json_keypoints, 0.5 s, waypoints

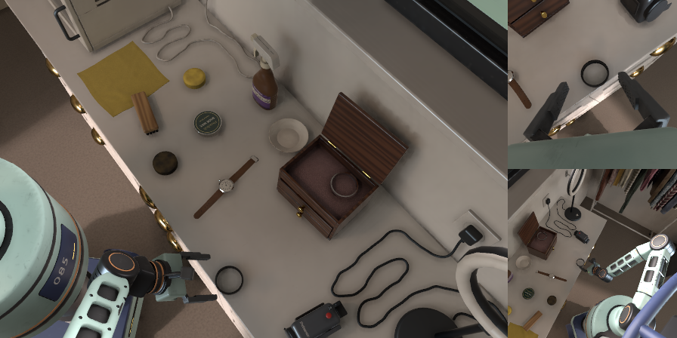R 458 23 76, 67 23 -71, 32 -95 0, 80. Camera 574 -168 1066, -4 43 -90, 99 12 1
{"arm": {"points": [378.0, -4.5, 160.9, 442.2, 70.3, 76.2, 474.4, -24.4, 76.0]}}

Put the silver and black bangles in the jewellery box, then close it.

{"arm": {"points": [420.2, 9.0, 101.4, 484.4, 83.8, 16.7, 516.6, -10.9, 16.5]}}
